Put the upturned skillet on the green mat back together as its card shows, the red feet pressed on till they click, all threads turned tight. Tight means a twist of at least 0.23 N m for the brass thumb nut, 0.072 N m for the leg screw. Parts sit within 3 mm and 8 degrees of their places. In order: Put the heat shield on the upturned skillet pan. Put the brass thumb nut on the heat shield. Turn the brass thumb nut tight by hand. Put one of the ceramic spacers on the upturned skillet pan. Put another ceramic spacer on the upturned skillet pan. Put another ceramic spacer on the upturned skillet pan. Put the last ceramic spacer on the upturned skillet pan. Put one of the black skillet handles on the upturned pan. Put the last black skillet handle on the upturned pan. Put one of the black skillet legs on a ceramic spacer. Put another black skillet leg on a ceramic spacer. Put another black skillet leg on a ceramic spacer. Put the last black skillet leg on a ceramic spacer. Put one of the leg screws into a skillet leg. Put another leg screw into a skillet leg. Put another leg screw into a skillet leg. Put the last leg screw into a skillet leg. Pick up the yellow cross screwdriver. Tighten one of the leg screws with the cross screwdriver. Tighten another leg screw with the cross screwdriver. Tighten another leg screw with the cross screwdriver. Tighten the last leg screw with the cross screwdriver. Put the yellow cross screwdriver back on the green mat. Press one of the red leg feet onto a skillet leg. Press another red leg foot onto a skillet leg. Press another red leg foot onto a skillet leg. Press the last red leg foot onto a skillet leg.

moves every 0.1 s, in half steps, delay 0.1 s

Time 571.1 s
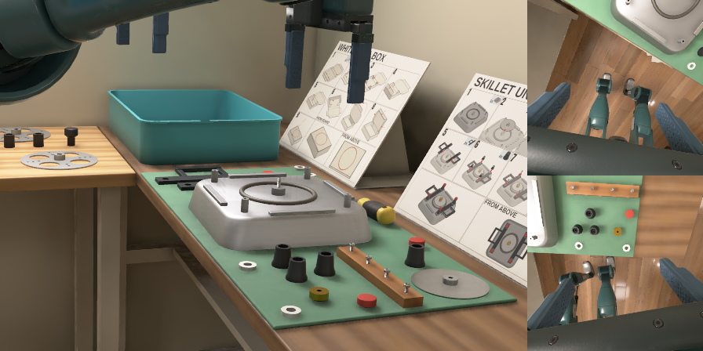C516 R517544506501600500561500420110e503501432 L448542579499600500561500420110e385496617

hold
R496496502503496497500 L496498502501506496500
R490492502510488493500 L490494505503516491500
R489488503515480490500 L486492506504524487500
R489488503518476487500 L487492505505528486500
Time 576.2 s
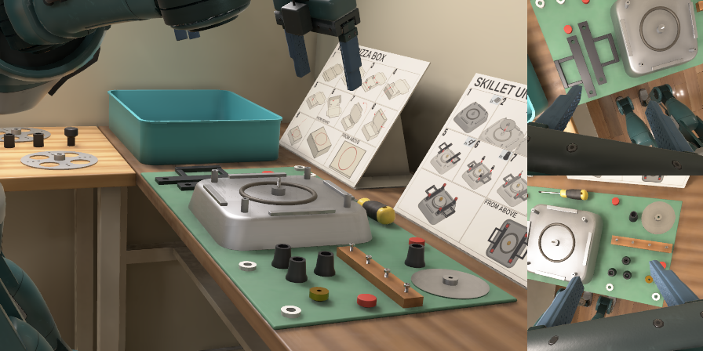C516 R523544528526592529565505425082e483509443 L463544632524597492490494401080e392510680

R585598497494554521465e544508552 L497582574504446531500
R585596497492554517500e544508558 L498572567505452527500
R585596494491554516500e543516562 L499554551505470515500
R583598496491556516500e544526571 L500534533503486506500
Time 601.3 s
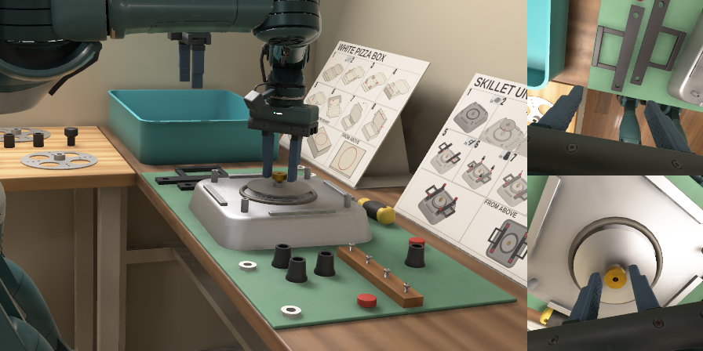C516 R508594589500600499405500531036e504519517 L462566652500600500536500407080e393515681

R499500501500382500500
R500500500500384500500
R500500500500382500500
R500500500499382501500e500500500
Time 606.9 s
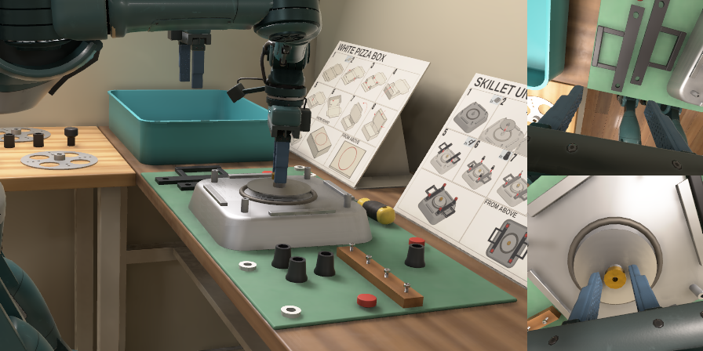C516 R508594589500600500483500599036e504517517 L462566652500600500536500407080e393515681

R500500500500384500500
R500500500500384500500
R500502500500384500500
R501500499500384500500
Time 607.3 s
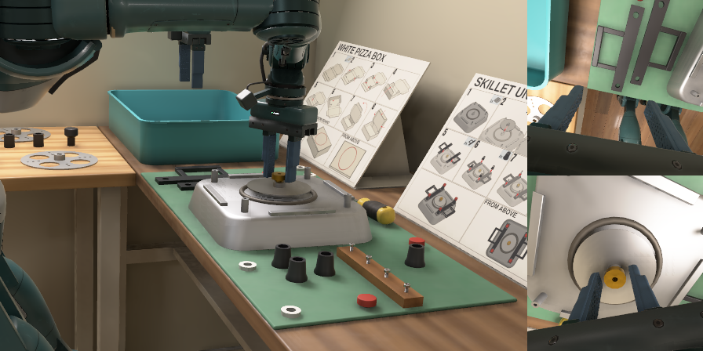C516 R508594589500600499413500550036e504518517 L462566652500600500536500407080e393515681

R500500500500382500500
R500500500501382501500
R500500500500384500500
R500500500500384500500
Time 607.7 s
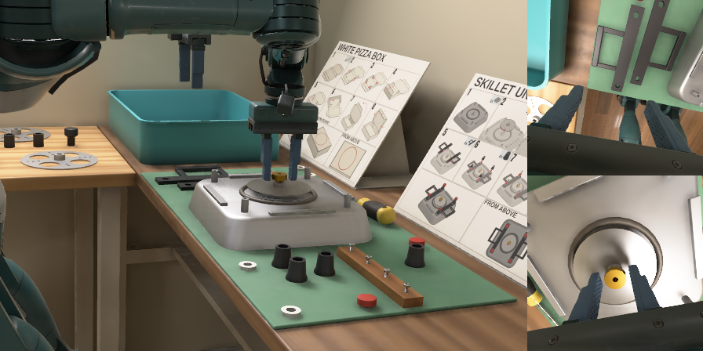C516 R508594589501600500406500466036e504520516 L462566652500600500536500407080e393515681

R499500501500382500500
R500500500500382500500
R500500500500382500500
R500500500499384501500e501498501
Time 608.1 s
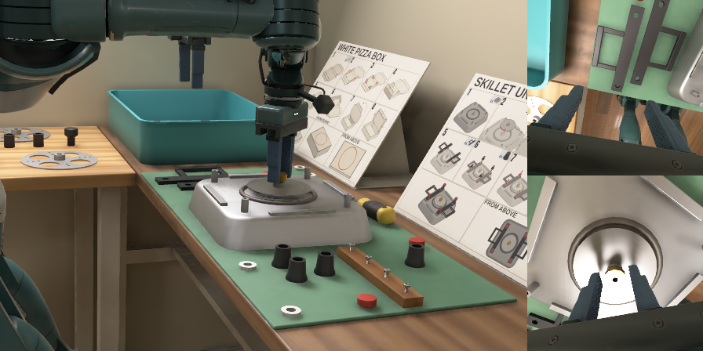C516 R508594589501600500466501406036e504521516 L462566652500600500536500407080e393515681

R500500500499384501500
R501500501500382500500
R500500500500392500464
R500500500500432500500
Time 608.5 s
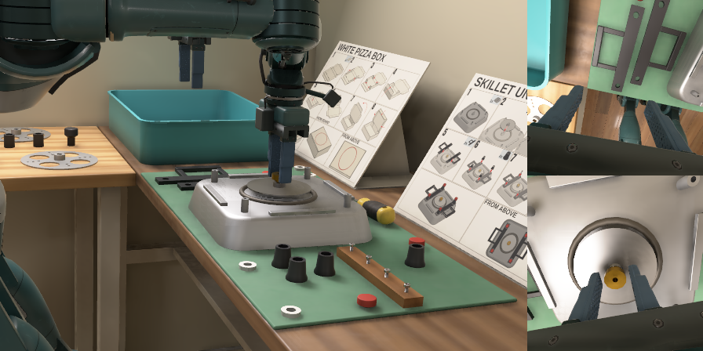C516 R508594589501600500550500413036e504521516 L462566652500600500536500407080e393515681

R500500500500474500500
hold
R500500500500508500500
R500500500500550500500
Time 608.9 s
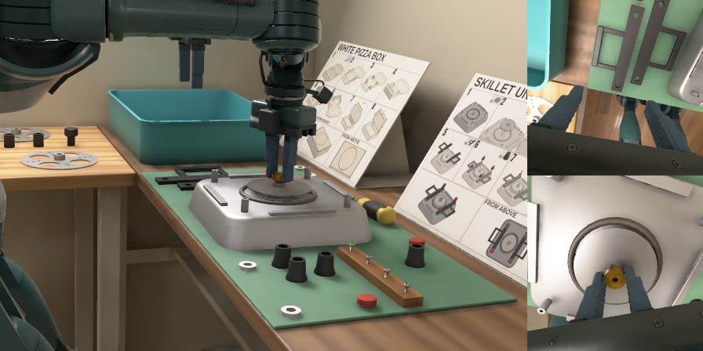C516 R508594589501600500574500433026e504522516 L462566652500600500536500407080e393515681

R500500500500594500500
R500500500500614500500
R500500500500616500500e502492504
R500500500499616499500
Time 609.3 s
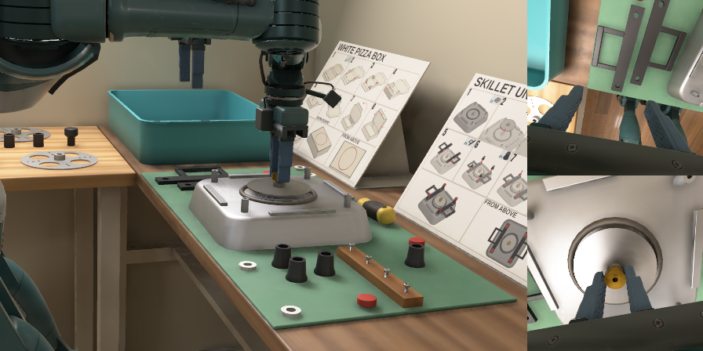C516 R508594589501600500526500403026e504522516 L462566652500600500536500407080e393515681

R500500500499616499500
R500500500500618500500
R500500500500618500500
R500500500500618500500e499492501
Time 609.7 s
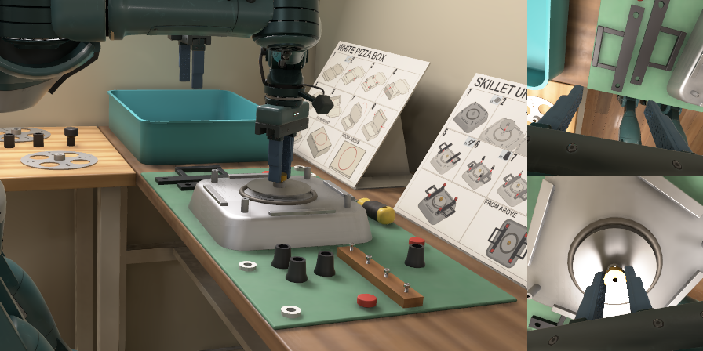C516 R508594589501600500443500418025e504520516 L462566652500600500536500407080e393515681

R500500500500618500500
R500500500500618500500
R500500500500618500500
R501500501500618500500
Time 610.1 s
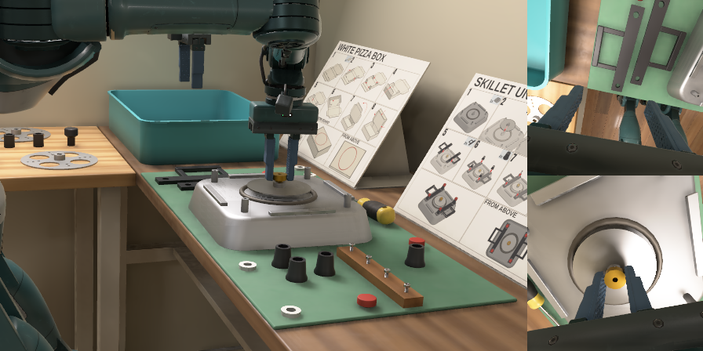C516 R508594589500600500400500491025e504519516 L462566652500600500536500407080e393515681

R501500501500618500500
R501500501500618500500e499490504
R501500501500616500500
R501500501500616500500
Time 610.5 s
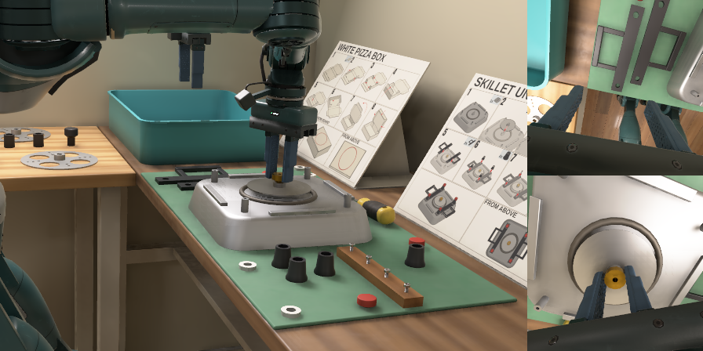C516 R507594589500600500429500571025e504518517 L462566652500600500536500407080e393515681

R501500501500618500500
R501500501500618500500
R501500501499618499500
R501500501499616499500
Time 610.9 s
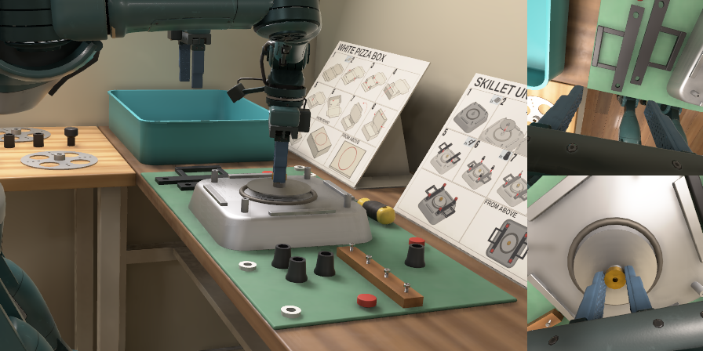C516 R507594589500600501509499600025e504517517 L462566652500600500536500407080e393515681

R501500501500618500500e497484506
R500500500500616500500
R500500500500608500500
R500500500500568500500
